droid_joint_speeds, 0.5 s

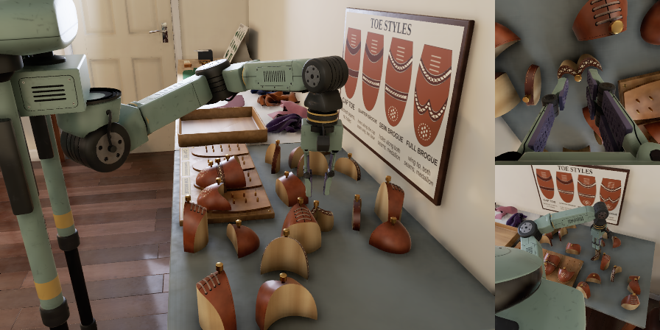R joints -35 102 78 103 76 99 42, 684 -149 909, 0 1 -100, -92 39 1, 26. Torso joints 593. Base. Camera 309 -907 1312, 25 89 -39, 96 -28 -1

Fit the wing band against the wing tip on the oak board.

[-0.01, -0.03, 0.04, 0.03, 0.04, -0.03, 0.00, 0.78, 0.000, 0.000, 0.000, 0.000]
